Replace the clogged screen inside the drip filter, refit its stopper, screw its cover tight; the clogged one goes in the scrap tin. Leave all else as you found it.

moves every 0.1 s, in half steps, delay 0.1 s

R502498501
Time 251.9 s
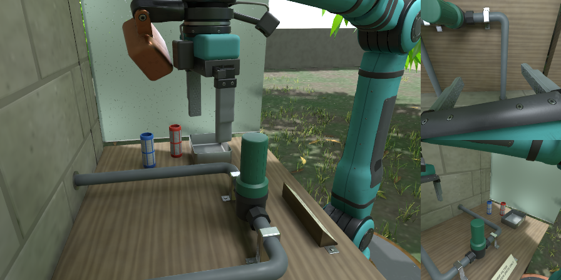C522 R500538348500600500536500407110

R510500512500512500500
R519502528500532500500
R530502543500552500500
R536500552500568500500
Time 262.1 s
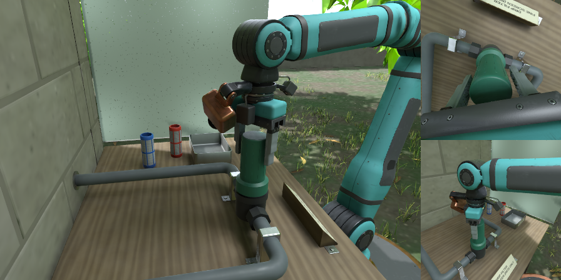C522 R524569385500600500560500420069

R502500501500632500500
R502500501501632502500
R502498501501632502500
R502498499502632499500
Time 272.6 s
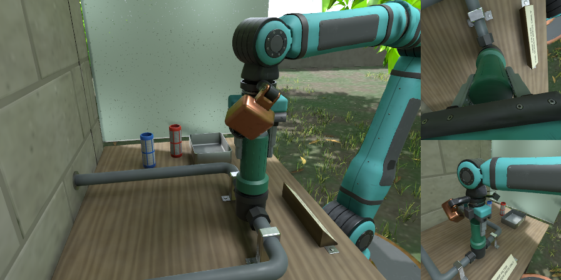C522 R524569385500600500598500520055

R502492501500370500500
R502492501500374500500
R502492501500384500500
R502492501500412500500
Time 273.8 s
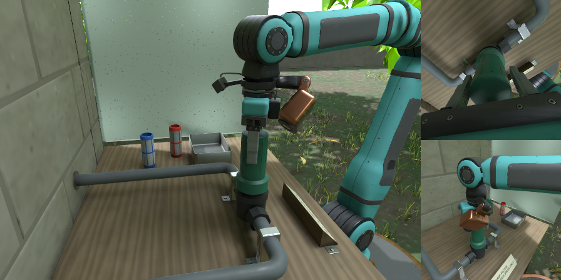C522 R524568385500600500525500597069

R500500500500506500500
R502500499500536500500
R502500501500572500500
R502498501500604500500
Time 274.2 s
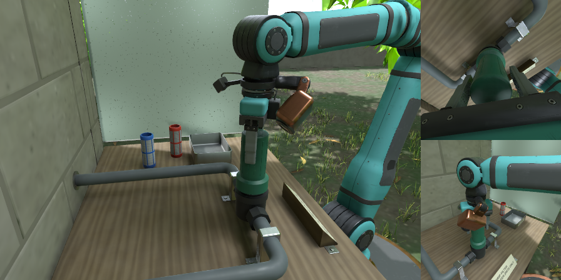C522 R524568385500600500537500593069

R502498501500620500500
R502498501498628501500
R502500501498630501500
R502498501500632500500
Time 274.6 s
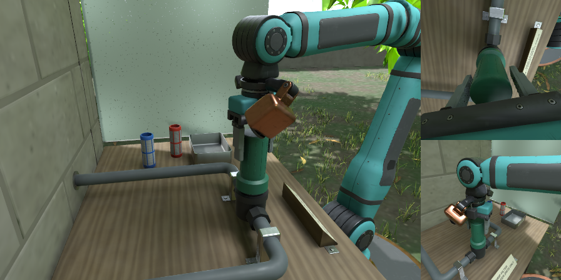C522 R524568385500600500591500542069

R502498499500632500500
R500498500501632502500
R502500501501632502500
R502500501500632500500
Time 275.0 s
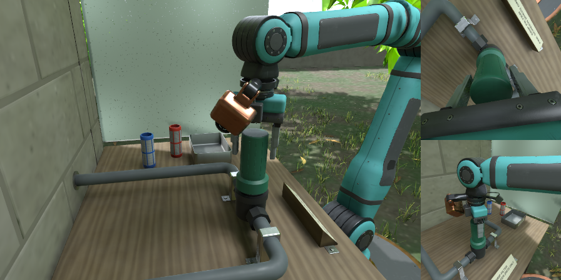C522 R524568385500600500592500461069

R502498501500632500500
R500498500500630500500
R502498499501630502500
R502500499500632500500
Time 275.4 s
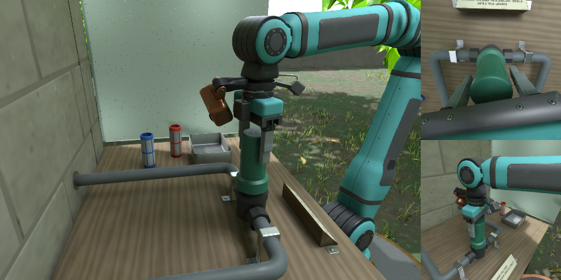C522 R524568385500600500533500406069

R502498501500632500500
R502498501500632500500
R502498501500630500500
R502498501500630500500
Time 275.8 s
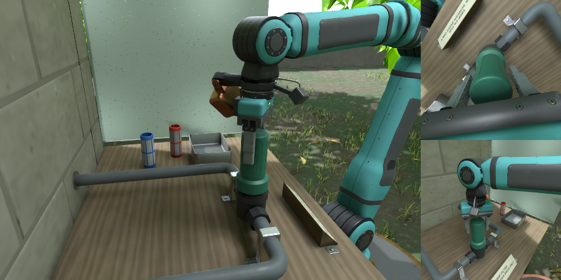C522 R524568385500600500452500412069

R500500500500632500500
R500500500502632499500
R502500499500630500500
R502498501500620500500
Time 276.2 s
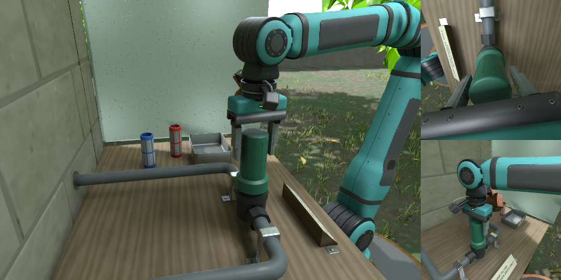C522 R524568385500600500403500477069

R502498501500604500500
R502498501499568498500
R502498499499532498500
R502498501500508500500
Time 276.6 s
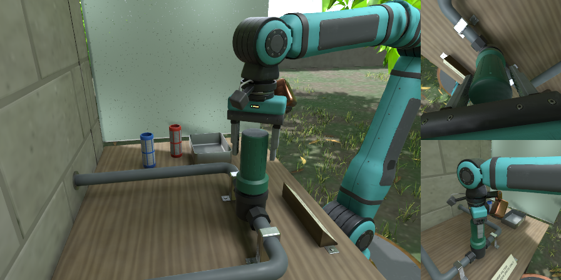C522 R524568385500600500406500534069

R502498501500500500460
R502498501500500500460
R502498501500500500460
R502498501500500500490
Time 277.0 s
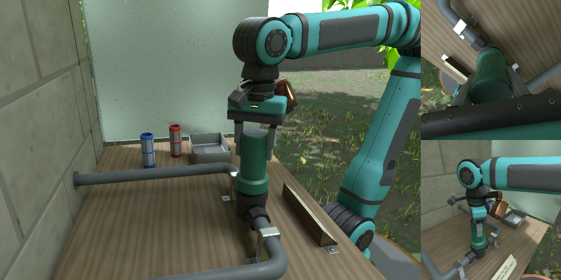C522 R524568385500600500406500535055

R502498499500494500490
R502498499500464500490
R501496502500428500500
R501496502500396500500
R502496501500380500500
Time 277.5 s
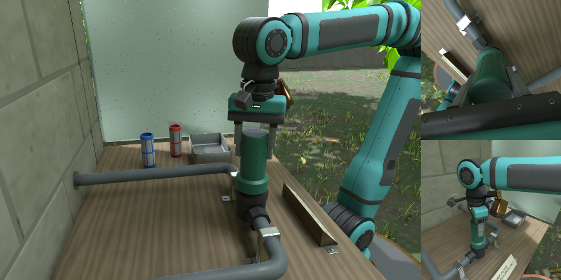C522 R524568385500600500401500516055

R502496499500372500500
R502496499500368500500
R502496501500368500500
R502496501500368500500
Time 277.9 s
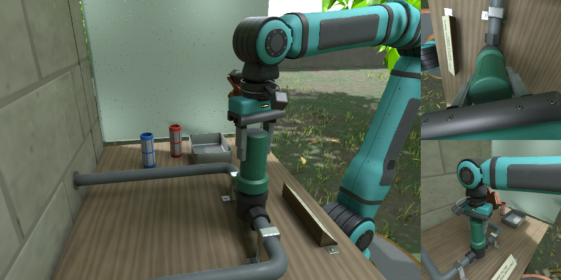C522 R524568385500600500419500441055

R502494501500368500500
R502494501500368500500
R502494501500370500500
R502494501500370500500
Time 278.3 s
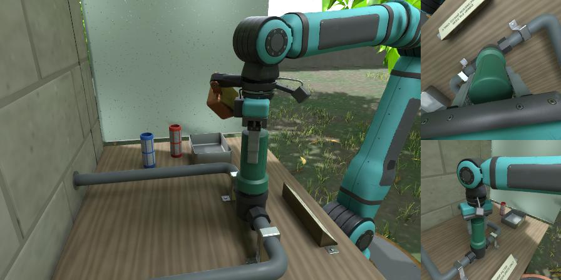C522 R524568385500600500489500401055

R502494501500368500500
R502494501500368500500
R502494501500368500500
R502492501500368500500
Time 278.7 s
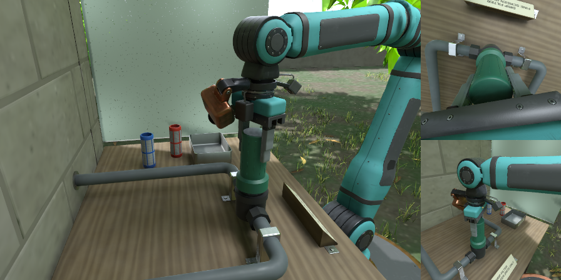C522 R524568384500600500566500425055

R502492501500368500500
R502492501500370500500
R502492501500370500500
R501492502500368500500
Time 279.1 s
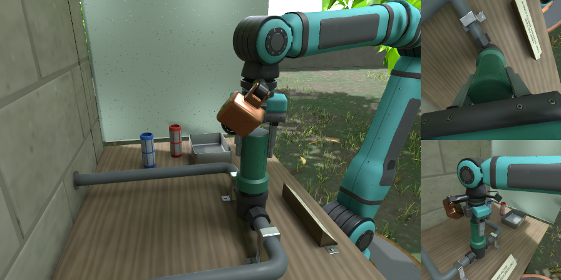C522 R524568384500600500600500499055

R501492502500368500500
R501492502500370500500
R501492502500380500500
R501492502500394500500
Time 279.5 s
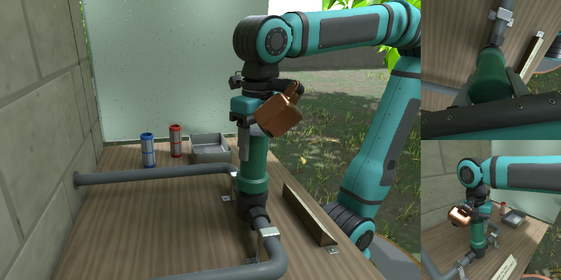C522 R524568384500600500568500573055

R502494501500432500500
R502498501500468500500
hold
hold
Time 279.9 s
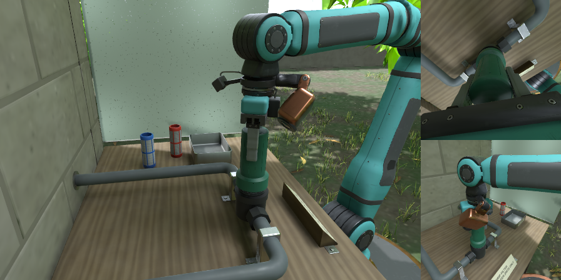C522 R524567385500600500526500597055

hold
R502474499500506500500
R502448499500512500500
R502418501500520500500
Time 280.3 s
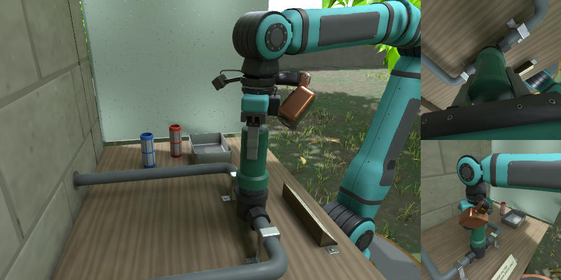C522 R524565385500600500527500596055

R501400502500528500500
R500390500500534500500
R497388497500538500500
R483400484500540500500
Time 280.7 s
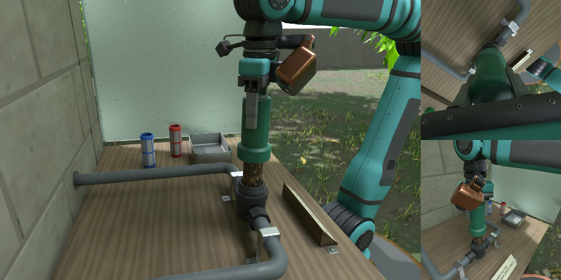C522 R524547385500600500544500590055

R464418471500540500500
R443454455500542500500
R431488445500542500500
R431522443500542500500
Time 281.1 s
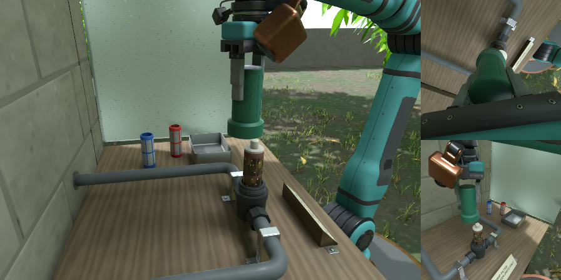C522 R517534379500600500566500575055

R436542448501542502500
R447560455501542502500
R453572462500542500500
R461582468498542501500
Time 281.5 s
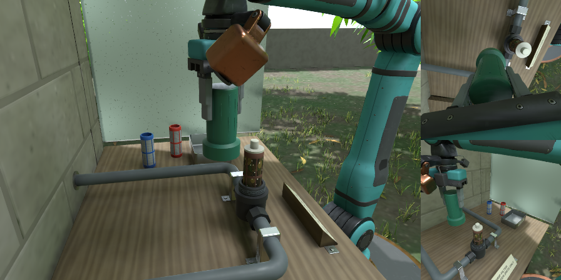C522 R505543369500600500584499555055

R467588472498542501500
R475592478499542502500
R478598482501542502500
R483606484500542500500
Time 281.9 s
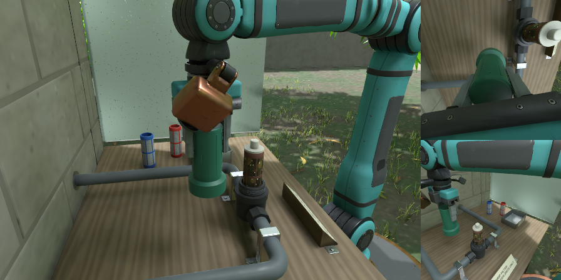C522 R499560364500600500595500530055

R486610488500542500500
R491614492500540500500
R494614495500536500500
R498600499498528501500
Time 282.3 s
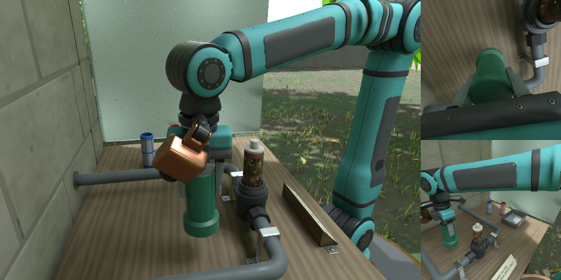C522 R496580362501600500600499504055

R500578500499520502500
R501552502
R502532501500504500500
hold
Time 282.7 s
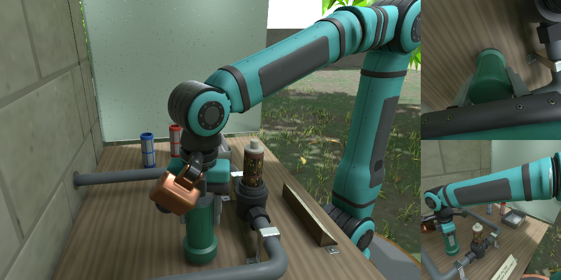C522 R495595361500600500600500493055

R500504500
hold
hold
R501500502500500500524
hold
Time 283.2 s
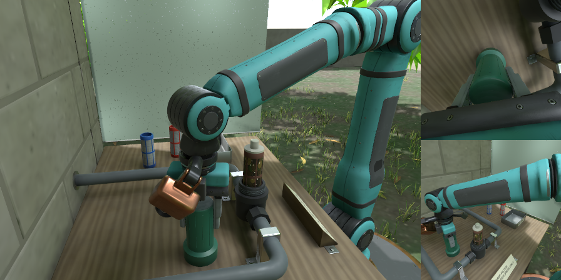C522 R495596361500600500600500493056

hold
hold
R502484499
R502464499
R502436501498502501500
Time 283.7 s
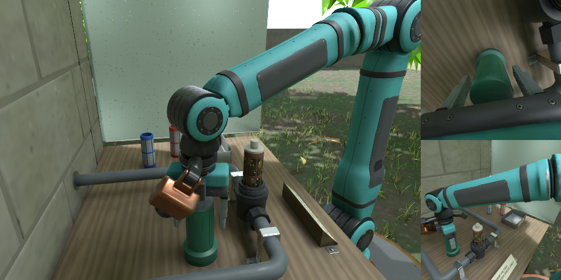C522 R495596362500600500600500492079

R505410503498508501500
R511394507494520502497
R524388516490534503500
R537396526487546504491
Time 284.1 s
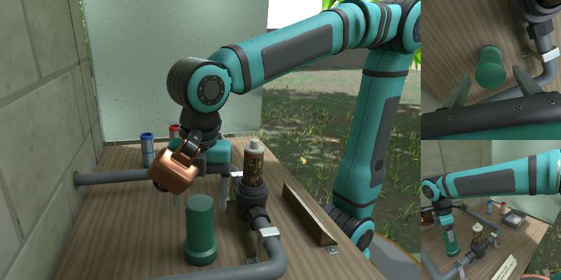C522 R496582362500600498599500487076

R550408533485554505500
R556422540485556507489
R557434544485556507500
R560442547486556508490
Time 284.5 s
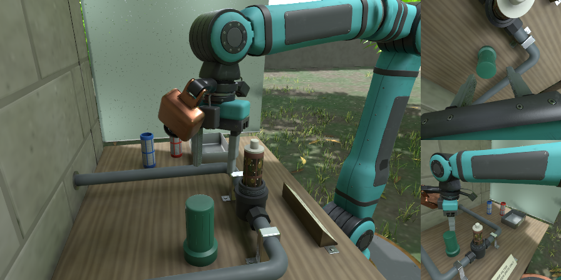C522 R504564367495599490590500457056

R565448549488558510500
R571456556489556512495
R575468561491554511500
R567488557491548511500
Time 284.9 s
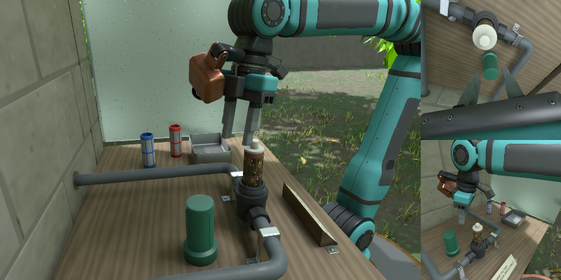C522 R515555376485598486569500428041

R551514543494538508500
R526534525497526505500
R507544510499514502500
R496542501501506502500
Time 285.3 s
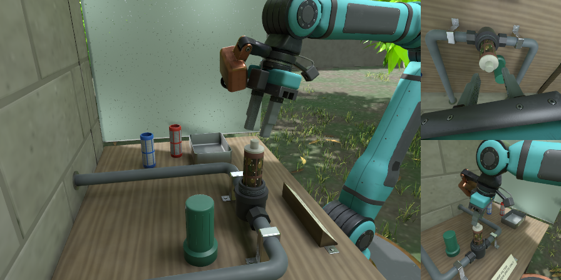C522 R525556385476596486548499412041

R495528497
R497514497500500500460
R498504499500500500460
R500500500500500500470
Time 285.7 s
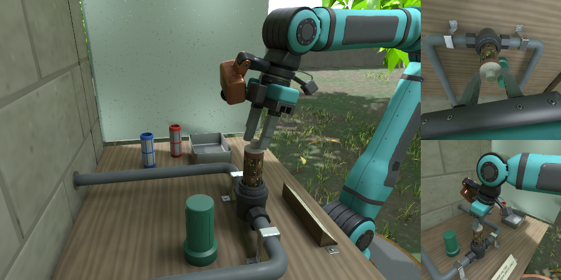C522 R524562384475596487546500411029

hold
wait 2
R500476500
R494454502
R470444503500502500500
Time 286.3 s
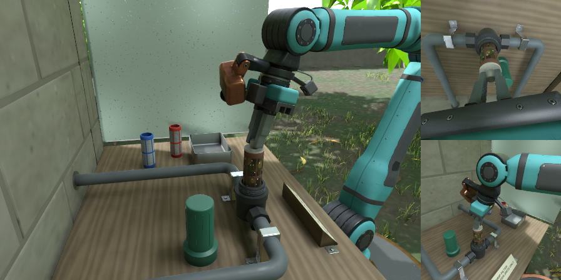C522 R524561384475596487546500411016

R443456505500504500500
R412488507500506500500
R394518509500508500500
R386546511501510502500
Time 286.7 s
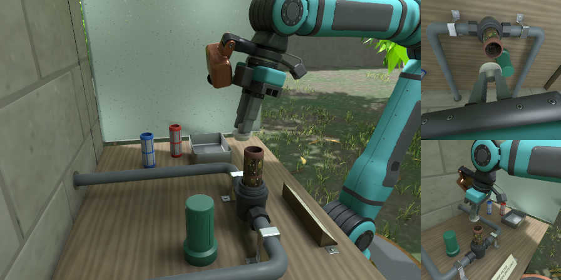C522 R515554385475596487544500410016

R388560510501510502500
R395572511501510502500
R401580511501510502500
R407588509501510502500
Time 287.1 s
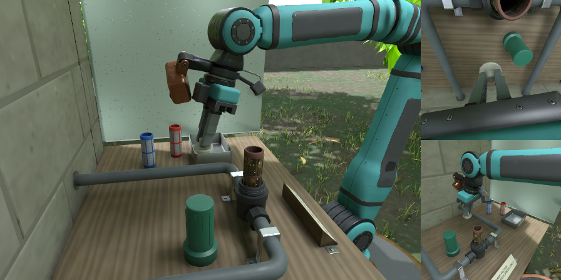C522 R494564387474596489538500408016

R415592509501510502500
R421598507501510502500
R429604507501510502500
R440610508500510500500
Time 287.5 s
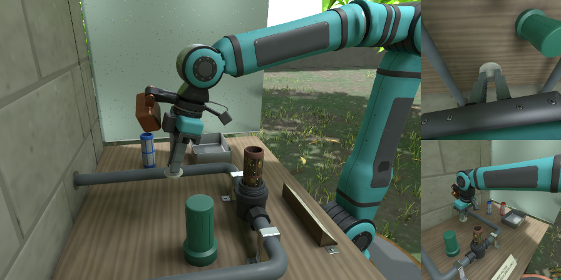C522 R478581388473596491533500405016

R454612506500508500500
R470600503501506502500
R486582502501504502500
R496556501
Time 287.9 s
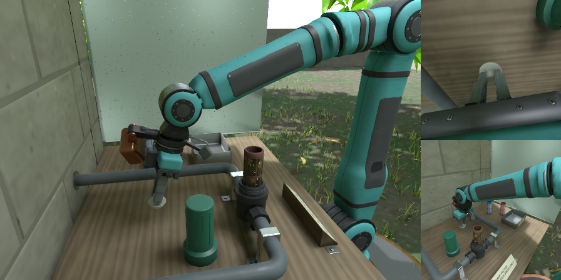C522 R468601389473596492527500404016

R501536502
hold
R502504499
hold
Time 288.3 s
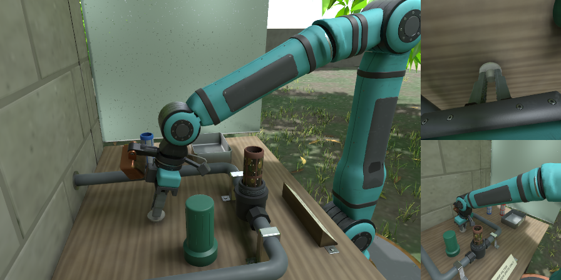C522 R467610389472596493526500404016

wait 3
R500500500
hold
hold
R502500499500500500526
hold
hold
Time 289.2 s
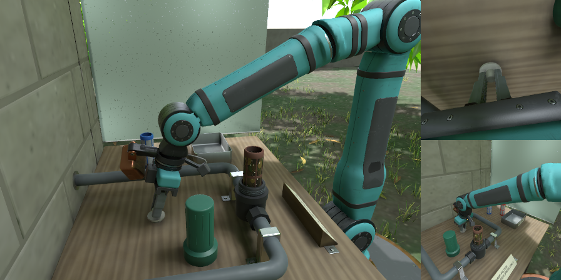C522 R467610389472596492527500404017

hold
R504486501
R511466503
R522438504
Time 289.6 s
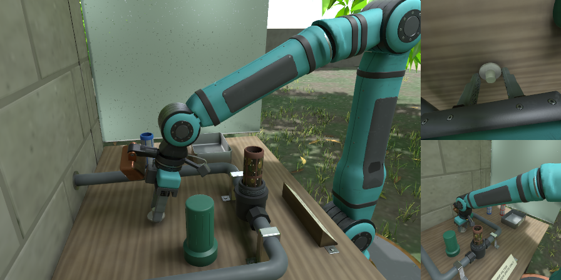C522 R467609389473596493527500404042

R537412506500496500500
R551398503500494500503
R566396503500492500500
R575400500500490500507
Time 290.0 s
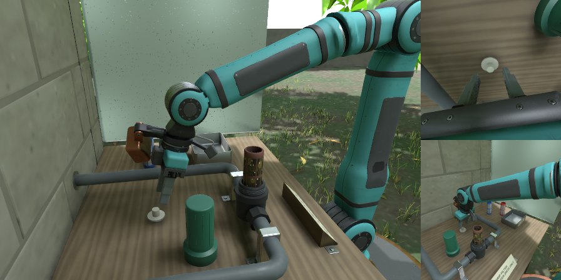C522 R473596390473596492528500404045

R583406498500490500500
R589412496500488500507
R594418495500488500500
R598422494500488500506
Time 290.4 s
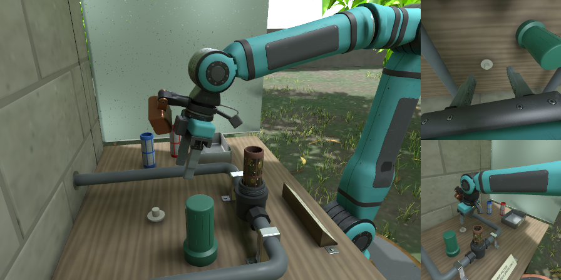C522 R487579390473596490534500406059

R602428492500490500500
R606436491499490498503
R612442490499490498500
R607458489499492498500
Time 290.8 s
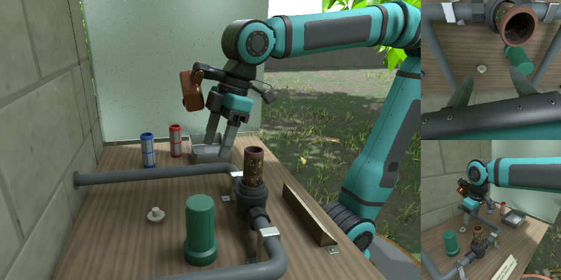C522 R505566388473596489541501409068

R598478485500492500500
R571506485
R538536487
R507554489499498498500
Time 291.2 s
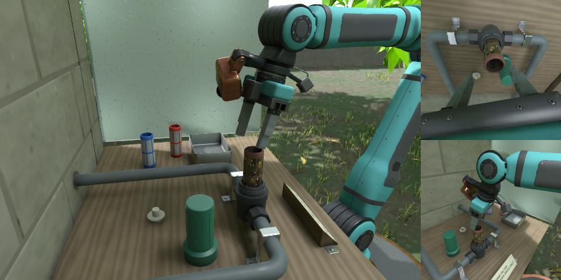C522 R523561386474596487545501411068

R491558490
R489546493
R493530496
R498514499
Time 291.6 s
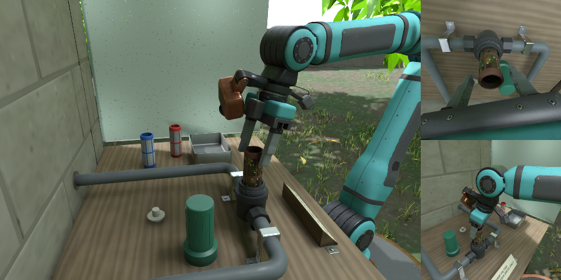C522 R523571384475596487546500411068

hold
hold
R500500500500500500471
hold
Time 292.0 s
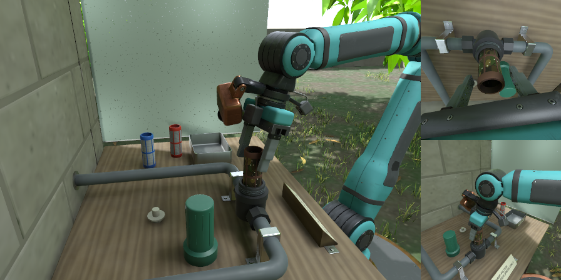C522 R523572384475596487546500411068

hold
hold
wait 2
R502474501500500500495
R502450501
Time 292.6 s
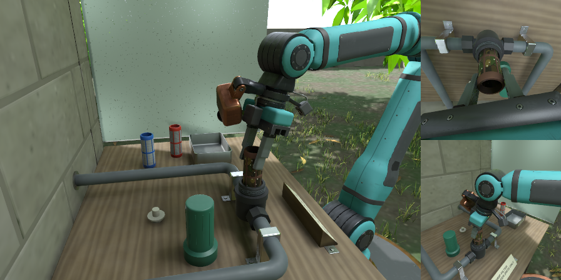C522 R522573384475596487546500411041

R500424506498504501500
R496412516498508501500
R489414547500514500500
R482428579500520500500
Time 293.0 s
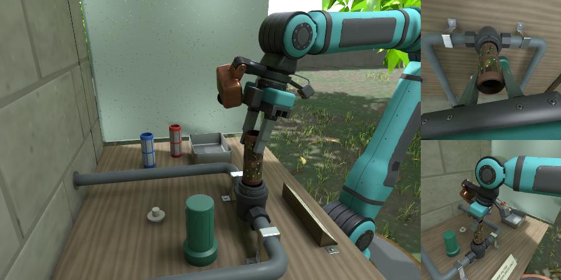C522 R522561385474596487544500410041

R474454608502524499500
R470476622502528501500
R468496629502530501500
R468508631502532501500
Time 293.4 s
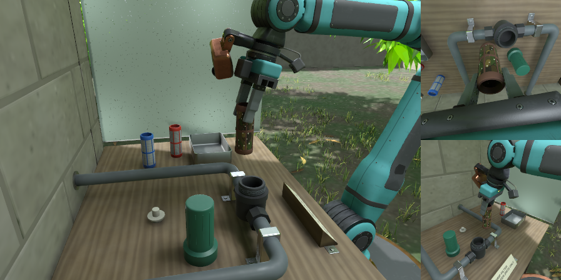C522 R518552402473596490531499405041

R470520630502534499500
R470528630502536499500
R469534628502536499500
R469538628502536501500
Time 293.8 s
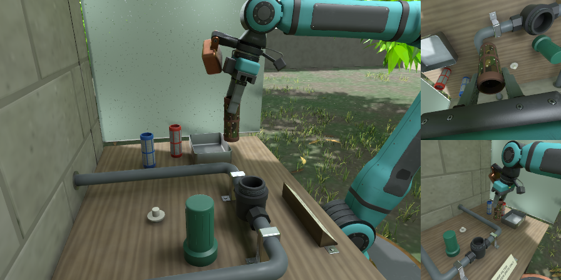C522 R512554425472596496511499401041

R471544626504536501500
R471548626504536501500
R472552623502536499500
R473556621502534499500
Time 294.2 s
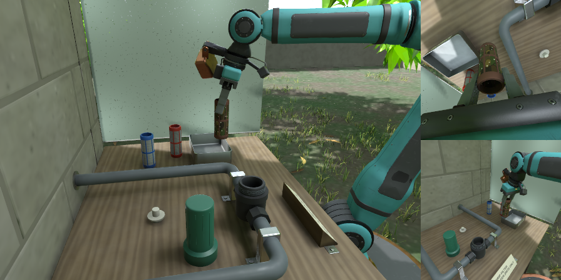C522 R506562447471596503489499401041

R474564616502532499500
R475570612502530499500
R477580603502528499500
R480586594502526501500
